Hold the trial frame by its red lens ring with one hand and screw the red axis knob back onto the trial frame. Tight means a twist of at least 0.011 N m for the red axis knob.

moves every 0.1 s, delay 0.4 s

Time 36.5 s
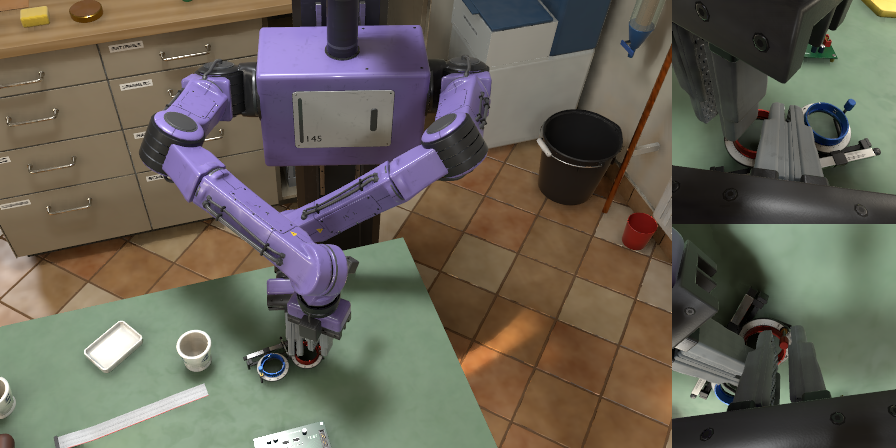C549 R495774415501600499592499461014e433704470 L485774411506541409400500493003e552708474

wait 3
R500501500500523500486
R500501500500547500500
R500501500500567500500
R500501500500575499500e502497501
R500500500500577499500
R500500500500577499500
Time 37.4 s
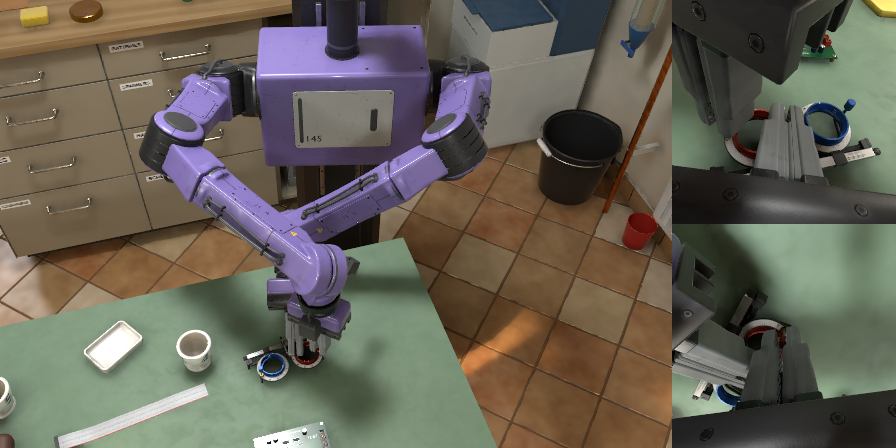C549 R495774415501600499588499453007e433704470 L485774411506541409400500493003e552708474

R500500500500577499500
R500500500500578499500
R500500500499578500500
R500500500499578500500
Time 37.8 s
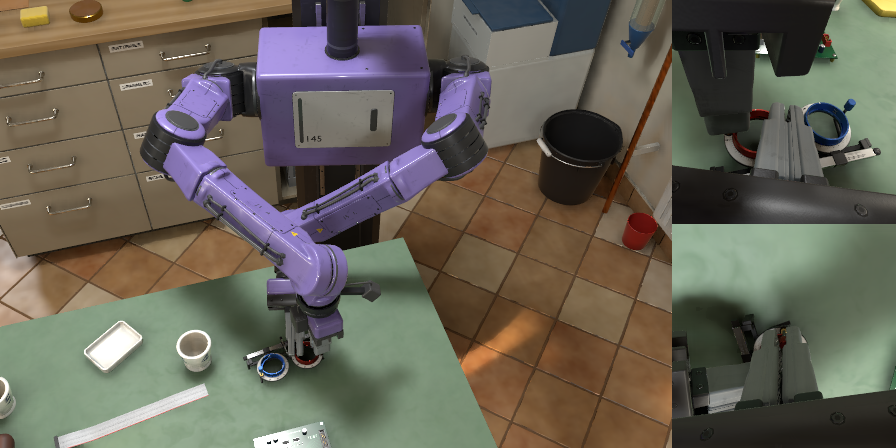C549 R495774415501600500529500404007e434704471 L485774411506541409400500493003e552708474

R500500500500578500500
R500500500500578499500
R501500500500578499500
R501500500500578500500
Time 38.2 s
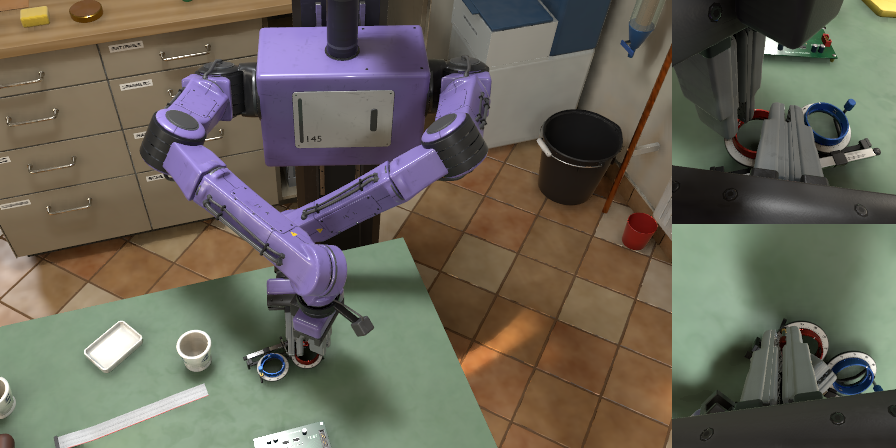C549 R495774415501600500448500414007e434704471 L485774411506541409400500493003e552708474

R500500500500578500500
R500500500500578500500
R500500500499577500500
R500500500499577500500
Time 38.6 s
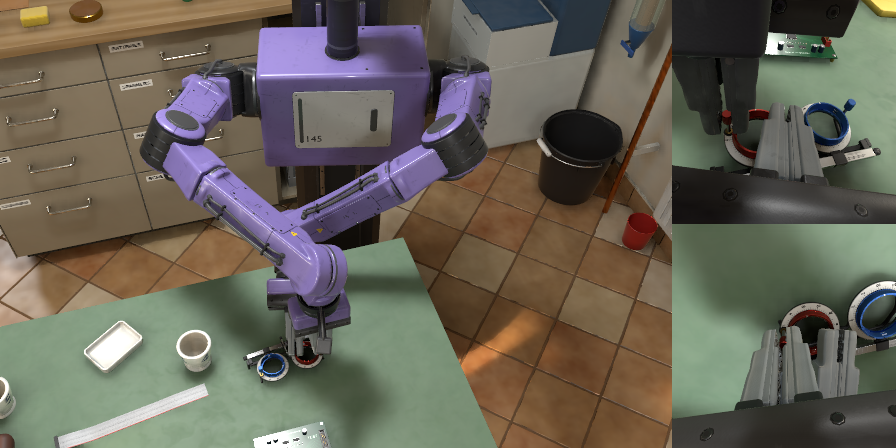C549 R495774415501600500402501481007e434704471 L485774411506541409400500493003e552708474

R500500500499578500500e502497501
R500500500500574499500
R500500500500555499500
hold
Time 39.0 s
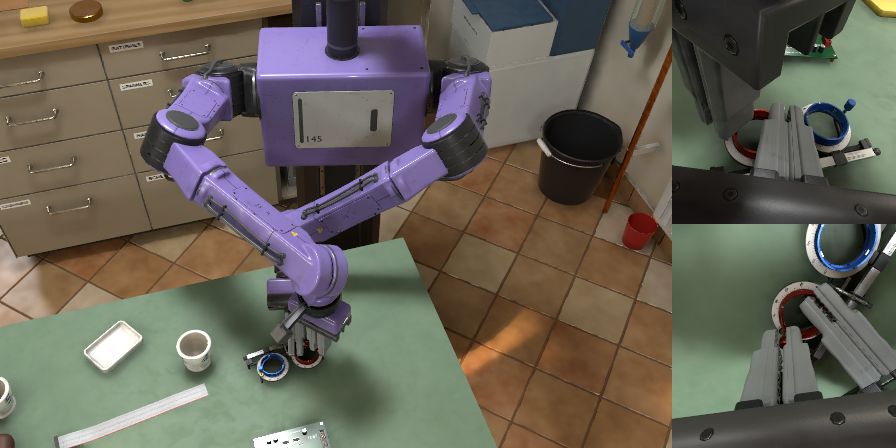C549 R495774415501600500420501560007e434704471 L485774411506541409400500493003e552708474

R500500500500513500500
hold
hold
hold
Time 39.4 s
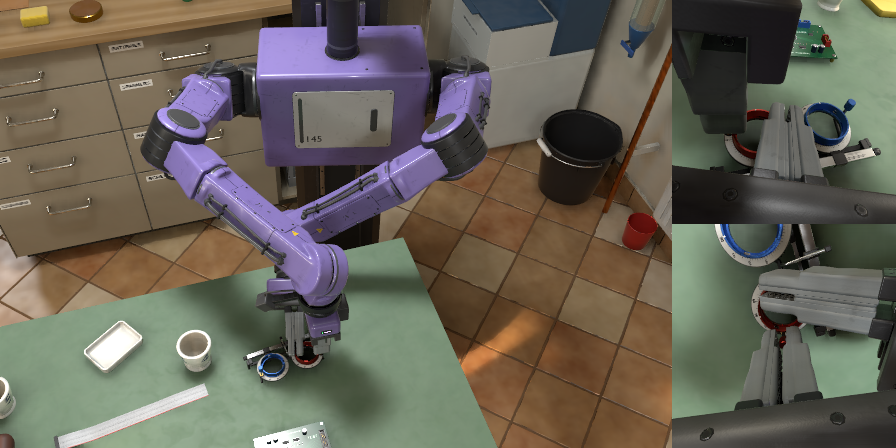C549 R495774415501600500480501598007e434703471 L485774411506541409400500493003e552708474

R500500500500477500510
R500500500500454500507
R500501500500433501500
R500501500500426501500
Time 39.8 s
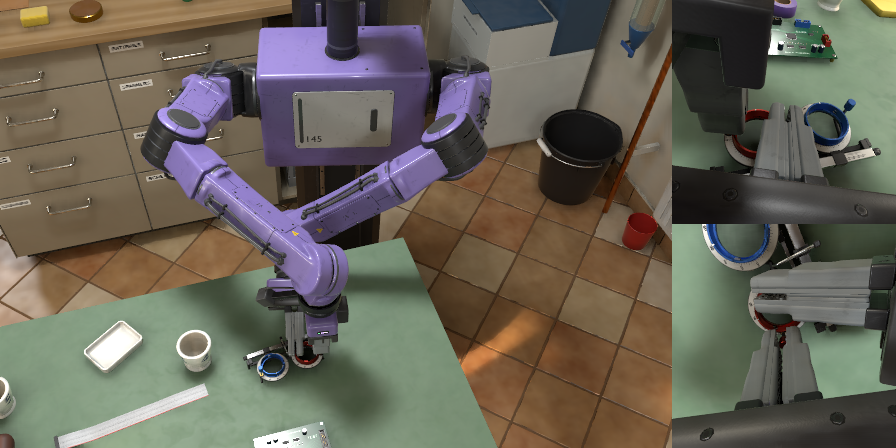C549 R495774415501600500487500599007e434703471 L485774411506541409400500493003e552708474

R500501500500423501500
R500500500500422501500
R500500500500422501500
R500500500500422501500
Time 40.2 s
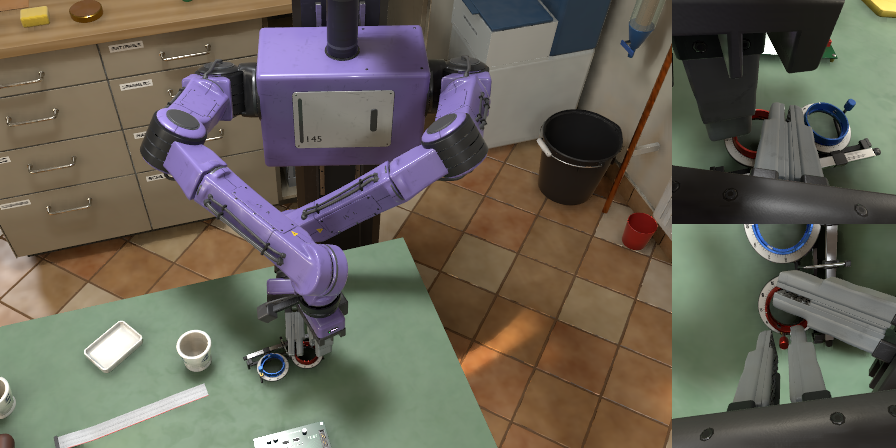C549 R495774415501600500444501583014e434703471 L485774411506541409400499493003e552708474

R500500500501422501500
R500500500501422501500
R500500500501422501500
R500500500500422500500
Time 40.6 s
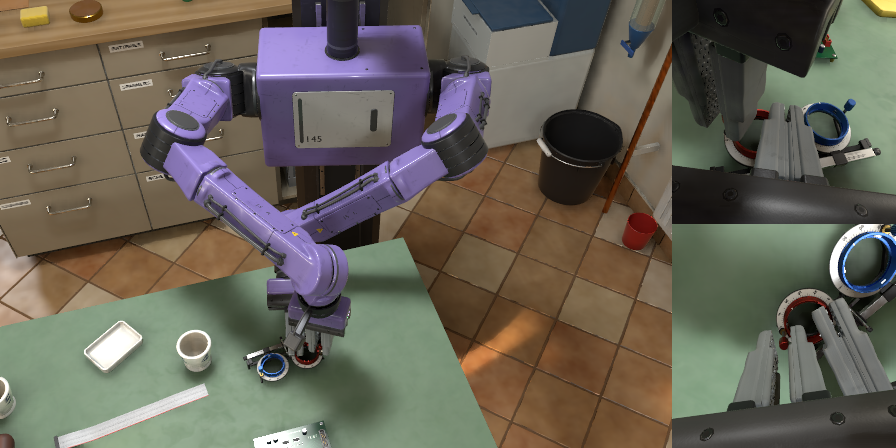C549 R495774415500600499401500515014e434704471 L485774411506541409400500493003e552708474

R500500500500422500500
R500500500500422500500
R500501500500422501500
R500501500500423501500
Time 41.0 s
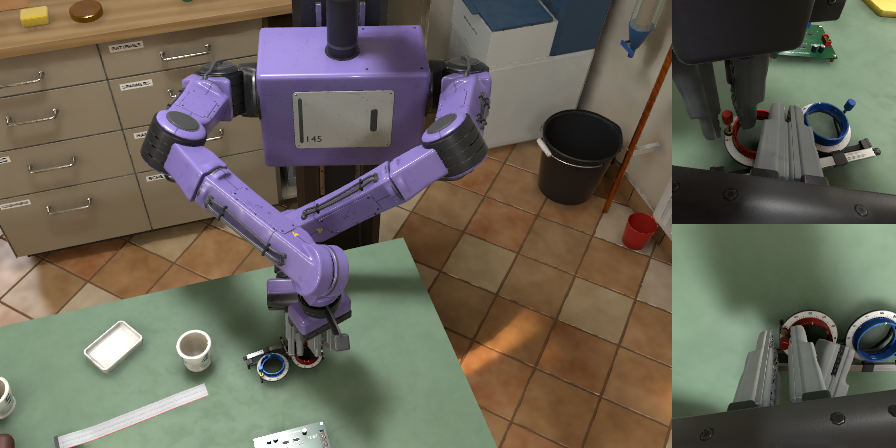C549 R495774415500600500423500436014e434704471 L485774411506541409400500493003e552708474

R500501500500423501500
R500500500501423501500
R500500499501422501500
R500500499501426501500
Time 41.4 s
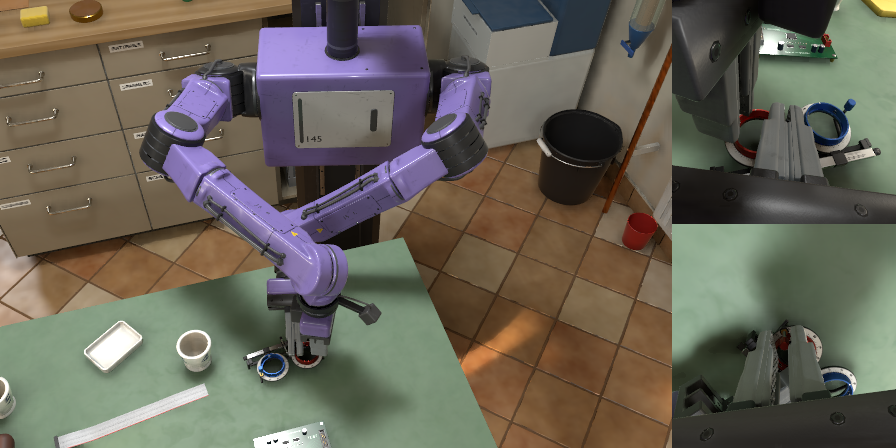C549 R495774415501600499496499400014e433704471 L485774411506541409400500493003e552708474

R501500500500445500500
R501500500500468500500
hold
R500500500
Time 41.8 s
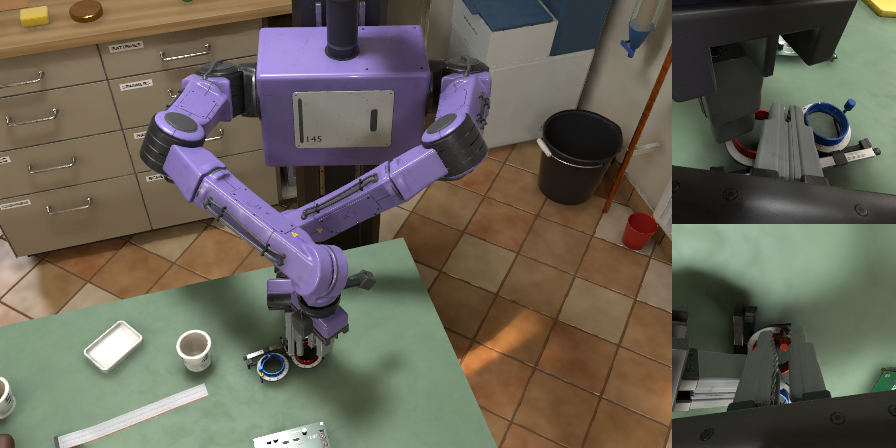C549 R495774415500600500571499429014e433705470 L485774411506541409400500493003e552708474

hold
hold
R499500500500523500486
R499500500500546500500
